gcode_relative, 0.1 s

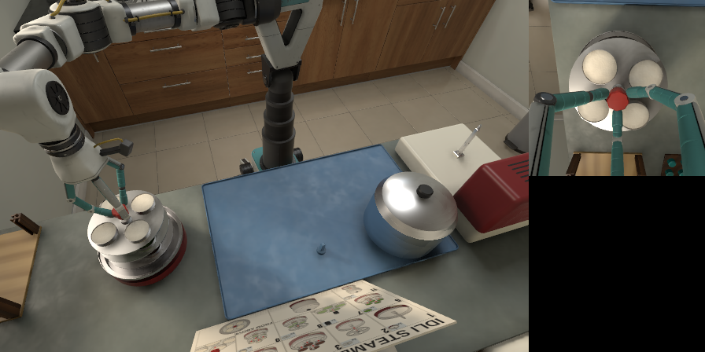R 499 -610 200, 0 0 -100, 83 -56 0, 27, tips 0 -19 199, 18 11 199, -17 11 199. Base. Camera 922 -424 734, -58 21 -79, 36 93 -1

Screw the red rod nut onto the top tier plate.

G91 G1 X0.1 Y0.4 Z-1.6 A0.0 B0.0 C1.2 S12.0
M100 (index) 0.1 1.1 0.2
M100 (middle) -0.7 -1.7 -0.1
